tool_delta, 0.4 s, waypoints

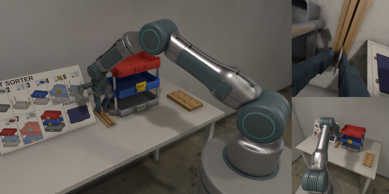R -243 641 1010, -11 97 22, -81 4 -58, 17. Camera 1465, 0 49 87, 100 0 0

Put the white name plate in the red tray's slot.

R500499500500500500483
